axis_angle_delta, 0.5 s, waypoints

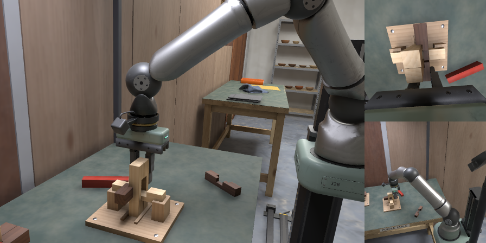R 374 -477 926, 0 0 -100, 0 -100 0, 23. Base. Camera 920 -218 1227, -92 -29 -26, -31 95 6

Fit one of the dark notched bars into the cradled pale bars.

rotation: 0.66 0.71 -0.26 0.1; gripper: 6.6
base: 0.0 0.0 0.0
